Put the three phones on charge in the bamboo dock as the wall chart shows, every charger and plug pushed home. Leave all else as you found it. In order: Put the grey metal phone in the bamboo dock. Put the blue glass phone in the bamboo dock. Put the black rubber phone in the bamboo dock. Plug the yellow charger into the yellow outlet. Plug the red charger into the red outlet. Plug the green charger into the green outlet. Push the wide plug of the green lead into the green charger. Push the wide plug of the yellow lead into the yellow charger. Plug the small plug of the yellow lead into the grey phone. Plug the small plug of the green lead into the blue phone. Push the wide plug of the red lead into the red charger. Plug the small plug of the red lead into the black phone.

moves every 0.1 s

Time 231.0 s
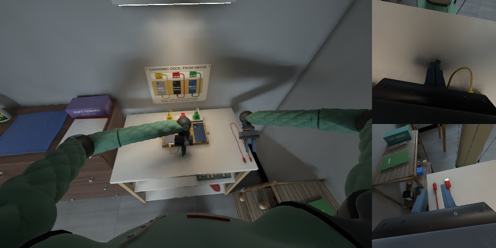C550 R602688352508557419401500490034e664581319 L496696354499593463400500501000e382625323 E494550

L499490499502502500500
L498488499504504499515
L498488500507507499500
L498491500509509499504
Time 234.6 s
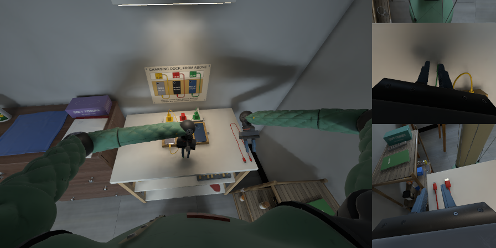C550 R602688352508557419401500490034e664581319 L499693347495595470401500517022e383623325 E494550

L501506496
L499505499
L498503500
L496501500
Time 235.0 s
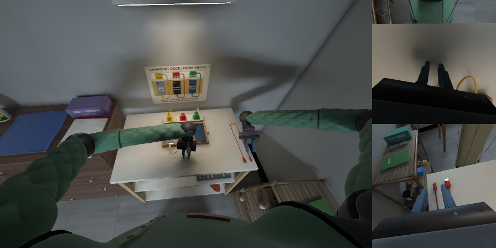C550 R602688352508557419401500490034e664581319 L500695346495595469401500517021e383624325 E494550

L494501499
L493501499
L493502499
L493503498
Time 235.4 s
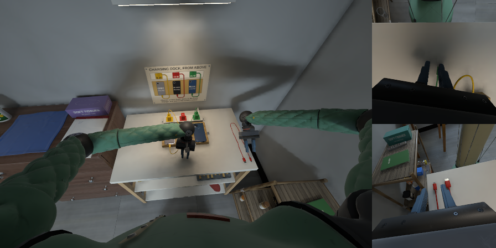C550 R602688352508557419401500490034e663581319 L498695347495595469401500517022e382624324 E494550

L494504498
L496505498
L497504498
hold
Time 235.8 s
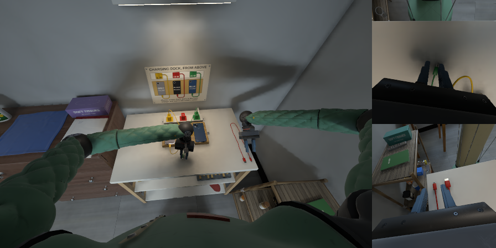C550 R602688352508557419401500490034e664581319 L496696347495595469401500517021e381624323 E494550

hold
hold
L495498501502502508500
L493496503503503516490
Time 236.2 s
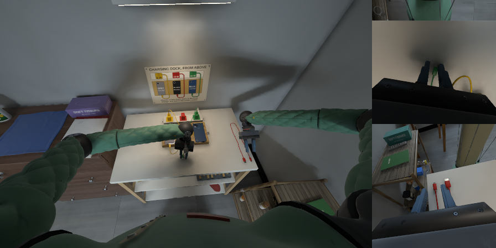C550 R602688352508557419401500490034e664581319 L496696347494595469401499517022e382623325 E494550

L498498506504503519500
L501501508503503518478e536489525
L502501506503502513500e530485523
L500500502502500508500e520486518
